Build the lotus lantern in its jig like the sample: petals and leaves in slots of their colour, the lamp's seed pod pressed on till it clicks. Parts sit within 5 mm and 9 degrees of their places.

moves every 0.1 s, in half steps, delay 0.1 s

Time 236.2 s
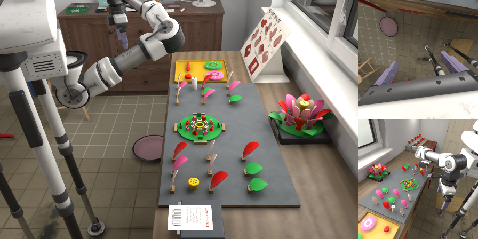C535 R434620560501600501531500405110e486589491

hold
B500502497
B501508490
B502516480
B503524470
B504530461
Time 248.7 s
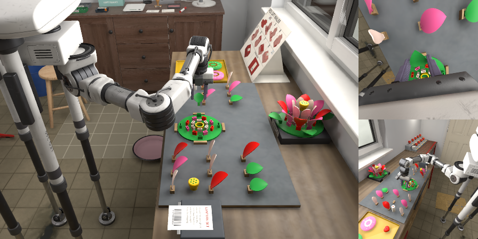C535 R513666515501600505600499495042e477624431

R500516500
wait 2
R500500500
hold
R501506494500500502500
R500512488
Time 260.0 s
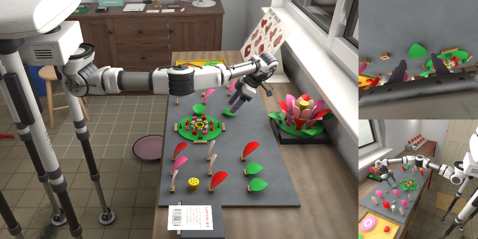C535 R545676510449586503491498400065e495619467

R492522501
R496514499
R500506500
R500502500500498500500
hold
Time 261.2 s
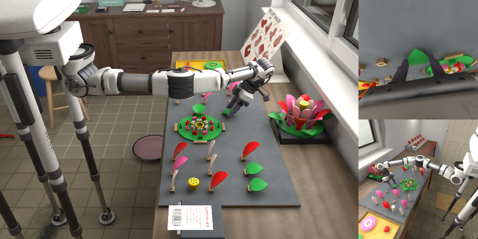C535 R544681510450587502492498400050e494620465

R500498500
R500492500
R500480500
R500462500
R500446500
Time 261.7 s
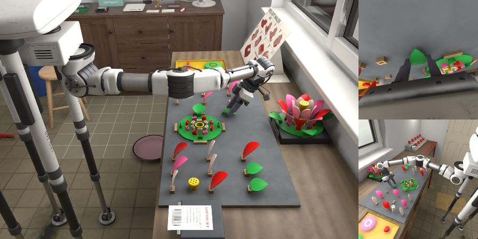C535 R544679510450587502492498400041e494619465

R500438500
R500438500e494456503
R498452500e497458505
R500468500e497472505
R500488500e498490502
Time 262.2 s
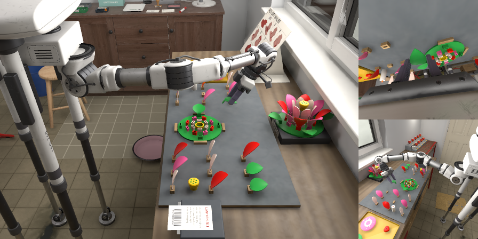C535 R544665510450587502492498400041e493610465

Re498496500
hold
hold
R500488500
R500476500
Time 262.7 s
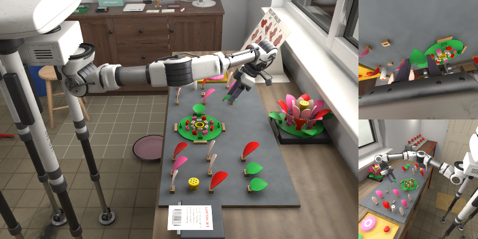C535 R544663510450587502492498400041e493609465

R498466498500500498500
R496466490499500492500
R493476471499498480500
R488490451499498466500e455454406
R481502428498496450500e428442374
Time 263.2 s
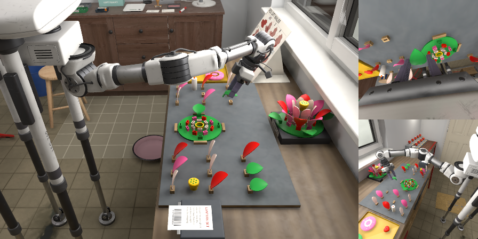C535 R543656506459591501493498400041e491604460

R477504417497494440500e406444363
R478504423498494446500e408478375
R483502440499496456500e426504404
R490510465500498474500e453508443
R495522483500498488500
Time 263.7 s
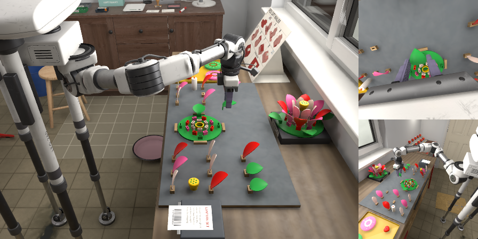C535 R538657488502600499496500400041e471596430

R499542494
R500558498500500500500
R500552500
R500536500
R500516500
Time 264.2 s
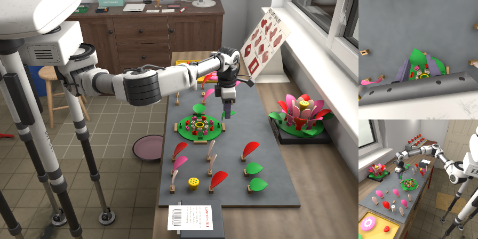C535 R538668487505600500497500400041e469601426

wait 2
R500500500
hold
R494504499
R488506500e493490497
R486508498498502500500e493490497
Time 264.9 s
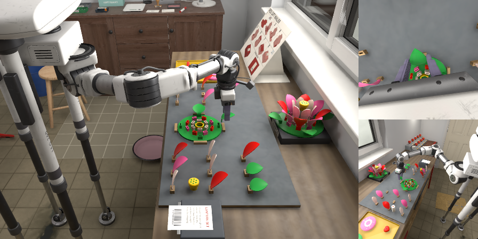C535 R537670487505600500497500400041e469602425

R488508500e495498497
R494510499
R498510500
R498510500
R496512501
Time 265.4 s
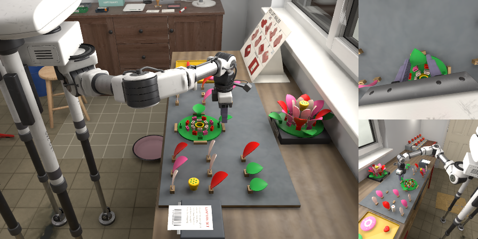C535 R535672487505600499496499400041e468602425

R496516501
R498516500
R500512500
R502506500
hold
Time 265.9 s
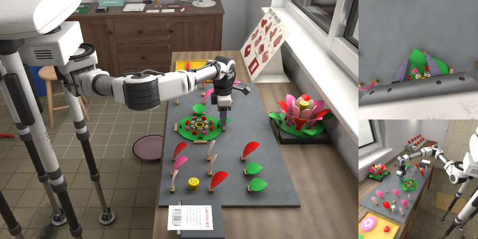C535 R534675487505600499496499400041e468603424

R500502500
hold
hold
R500502500500500500518
hold
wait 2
